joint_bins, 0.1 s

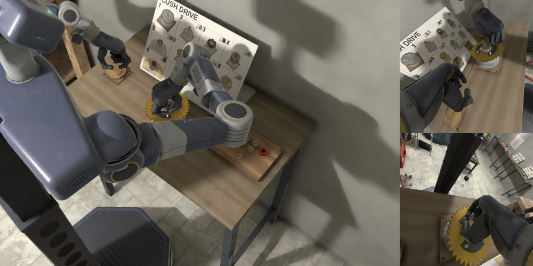R joints 15 77 -97 73 115 -87 -99, 380 -11 110, 0 -4 -100, -91 40 -1, 2, tips 18 34 106, 18 58 108, 6 45 63, -10 42 56, -22 42 51. L joints 89 85 -107 116 103 -43 -17, 362 225 151, -16 -21 -96, -79 62 -1, 6, tips 18 -31 106, 18 -62 108, 6 -43 74, -10 -40 66, -21 -39 60. Torso joints 661. Base. Camera -115 -685 1226, 39 40 -83, 72 -69 0

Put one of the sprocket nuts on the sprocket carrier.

127 127 128 127 128 128 127 0 128 128 128 128 128 128 128 128 128 128 128 128 128 128 128 128 128 128 128 128 128 128 17 128 128 128 128 128 128 128 128 128 128 128 128 128 128 128 128 128 128 128
